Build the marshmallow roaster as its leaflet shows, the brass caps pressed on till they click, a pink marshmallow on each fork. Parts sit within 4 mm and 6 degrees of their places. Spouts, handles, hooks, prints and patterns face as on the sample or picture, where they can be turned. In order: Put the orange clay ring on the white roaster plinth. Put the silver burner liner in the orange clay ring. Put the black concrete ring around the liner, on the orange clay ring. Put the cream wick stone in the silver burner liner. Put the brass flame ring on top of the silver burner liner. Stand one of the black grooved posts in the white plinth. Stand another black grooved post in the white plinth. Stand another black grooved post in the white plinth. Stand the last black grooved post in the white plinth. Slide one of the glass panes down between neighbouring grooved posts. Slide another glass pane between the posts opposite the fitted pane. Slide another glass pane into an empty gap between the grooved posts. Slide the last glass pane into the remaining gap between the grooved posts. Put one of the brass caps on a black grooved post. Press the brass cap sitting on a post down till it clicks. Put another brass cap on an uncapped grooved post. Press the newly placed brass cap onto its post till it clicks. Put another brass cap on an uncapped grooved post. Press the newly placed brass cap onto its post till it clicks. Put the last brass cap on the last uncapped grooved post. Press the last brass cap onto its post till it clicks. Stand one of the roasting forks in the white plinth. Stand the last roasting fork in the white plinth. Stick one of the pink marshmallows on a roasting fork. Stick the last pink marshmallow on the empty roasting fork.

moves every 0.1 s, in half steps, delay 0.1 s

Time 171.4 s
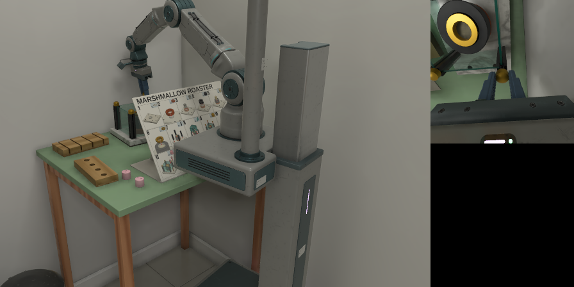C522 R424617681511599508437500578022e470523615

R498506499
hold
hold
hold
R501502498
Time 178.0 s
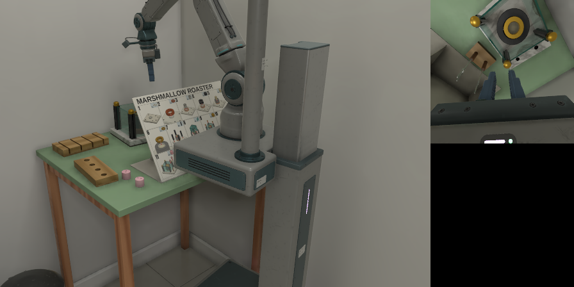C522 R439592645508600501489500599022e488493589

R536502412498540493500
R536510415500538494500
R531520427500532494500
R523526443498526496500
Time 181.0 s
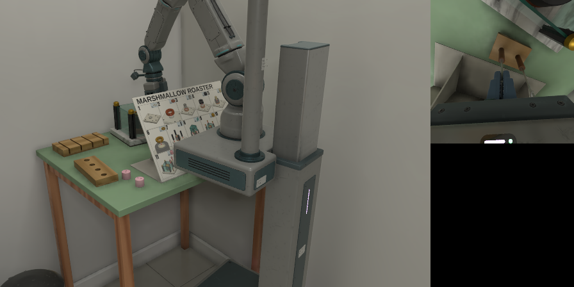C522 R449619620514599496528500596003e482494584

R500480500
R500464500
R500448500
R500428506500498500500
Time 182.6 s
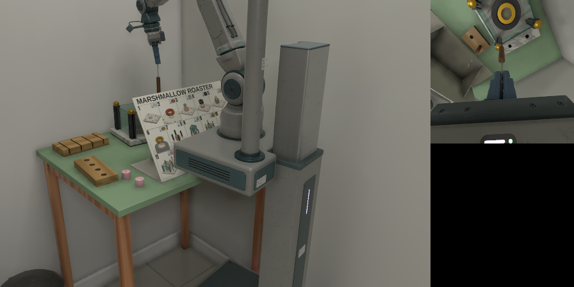C522 R444576657514599503473501596003e490493590

R486548593502460501500
R487568586502462501500
R489582577502466501500
R489598562500472500500
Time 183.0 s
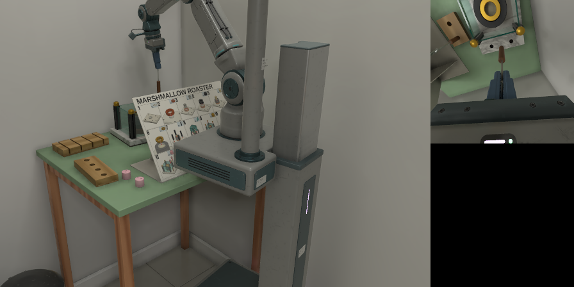C522 R441587675513599507449501586003e484502602

R492604546500480500500
R496594529502488501500
R498578514502494501500
R500556506
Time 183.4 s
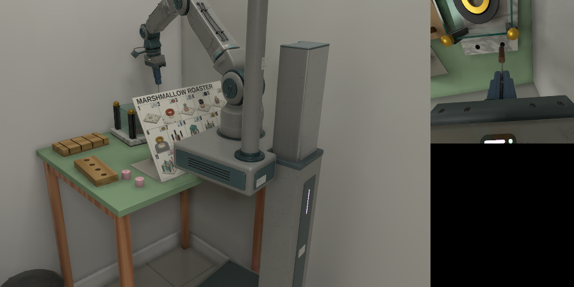C522 R439608684511599508438500578003e479513614

R500538500
R500518500
hold
hold
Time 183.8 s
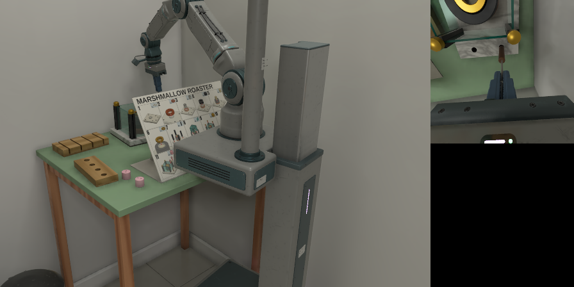C522 R439613684511599509438500578003e478515615

hold
R501502498
R501504498500498500500
R501508498
R500510500
R500510500
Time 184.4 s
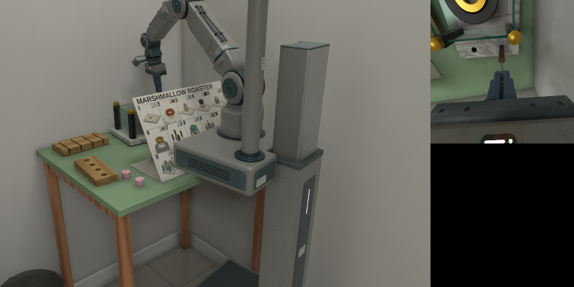C522 R439614684511599509437500578003e478516615

R500510500
R500510500
R500510500
R500510500
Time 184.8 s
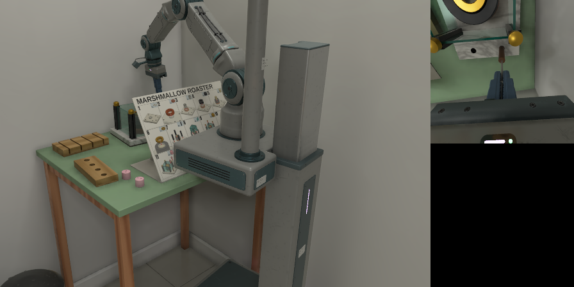C522 R439616684511599509437500578003e477516616

R501510498
R501510498
R500508500
R500508500
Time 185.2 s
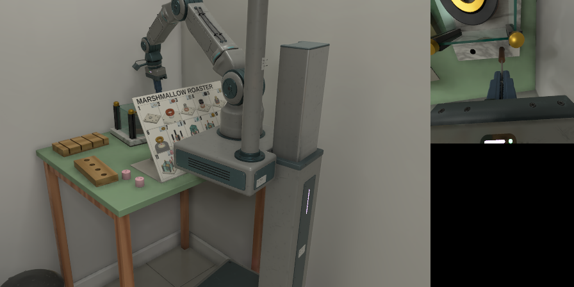C522 R439618684511599509437500578003e477517616

hold
R500502500500500500512
hold
hold
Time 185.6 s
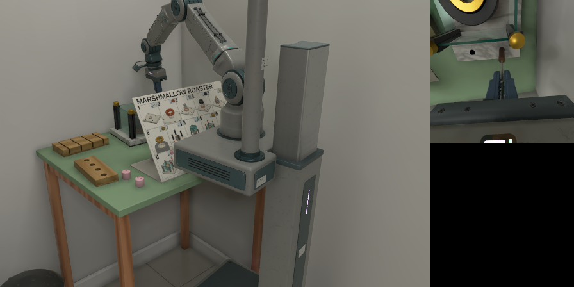C522 R439619684511599509437500578015e477518617

hold
hold
hold
hold
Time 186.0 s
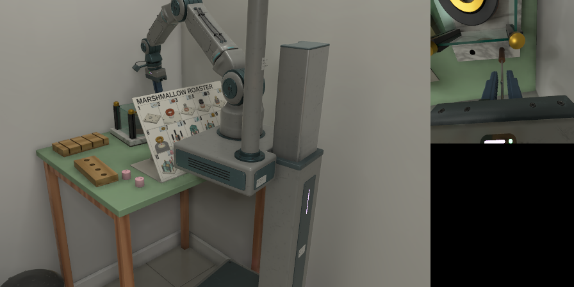C522 R439619684511599509437500578015e477518617

hold
R500486500
R500466500
R500440500
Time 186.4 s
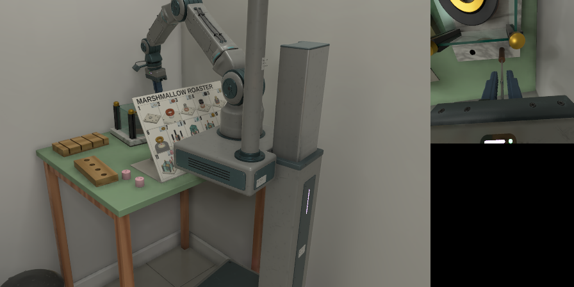C522 R439618684511599509437500578015e477517616

R501424496500502500500
R505414485500508500500
R509412471500514500503
R519430450500524500500
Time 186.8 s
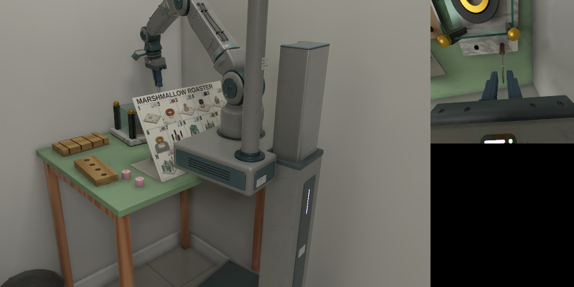C522 R440605683511599509439500579015e480512613

R525454434500534500500
R527474426500540500500
R528482424498540499503
R528486424498540499500
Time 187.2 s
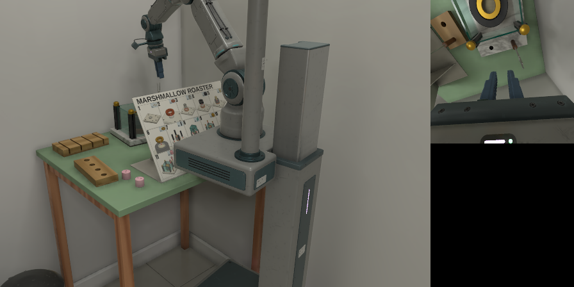C522 R445593669513599506460499592021e485499600

R528488424500538500500
R525492424500538500500
R527494423500538500500
R527496426498540499500
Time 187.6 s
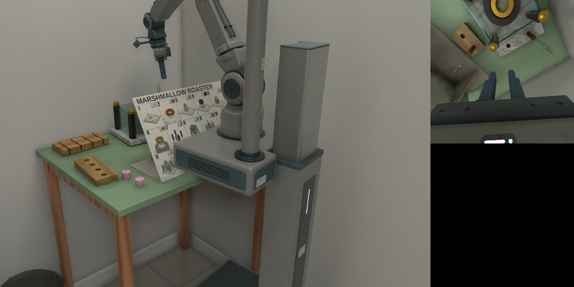C522 R450592656514599503482499598021e489494592

R528498424498540499500
R525504424499540502500
R526510427499538502500
R523520436500532500500
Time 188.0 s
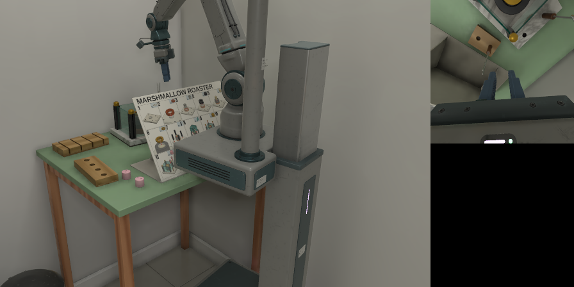C522 R455592641514599499510500600021e495488583

R517528449498526499500
R509532471498516499500
R503528490
R501518498
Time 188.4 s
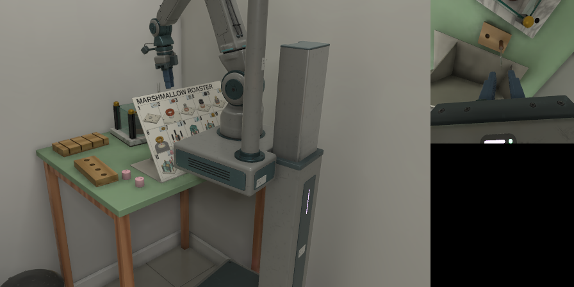C522 R459596630514599496528500596021e497487580

hold
hold
hold
hold
R499512502
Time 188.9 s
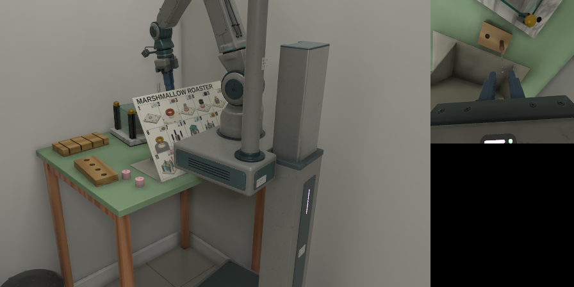C522 R459599630514599496529500596021e496487580

R499526502e480508504
R500542503500498500500
R500550500
R500554500
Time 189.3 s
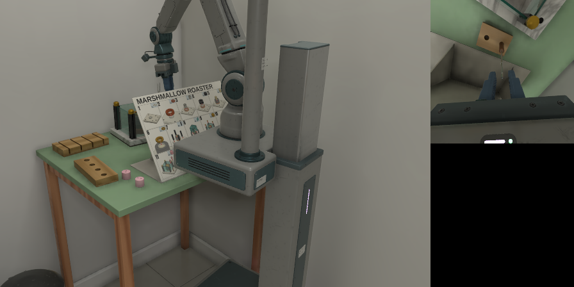C522 R459605630514599496528500596021e493488581

R500556500
R500552500
R500546500
R500534500
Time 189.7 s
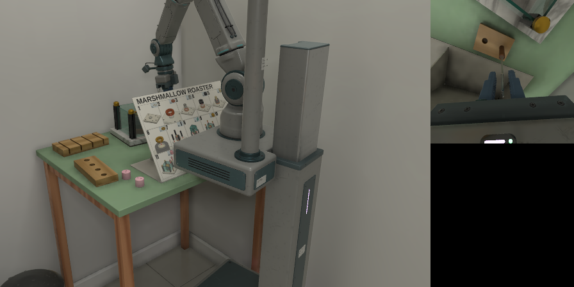C522 R459616630514599496528500596021e486493586

R500522500
R500510500
hold
hold
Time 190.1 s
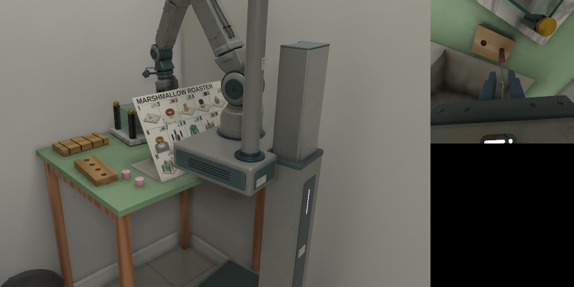C522 R459619630513599496528500596021e485494588

R500500500500500500479
hold
hold
hold
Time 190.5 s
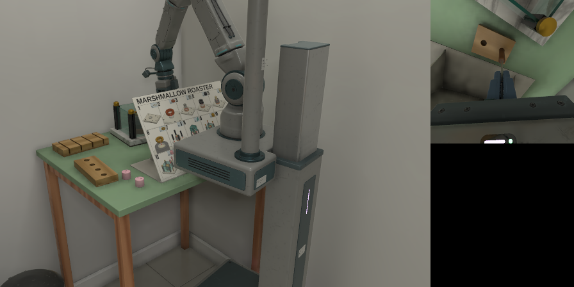C522 R459619630513599496528500596003e485494588

R500498500
R500492500
R502482501
R502466501
R505454504500498500500
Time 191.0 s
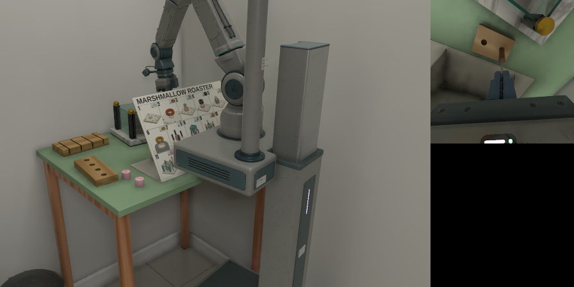C522 R459617630514599496528500596003e486494587

R517450517500490500500
R529454533500478500500
R538466548500470500500
R538476554500466500500
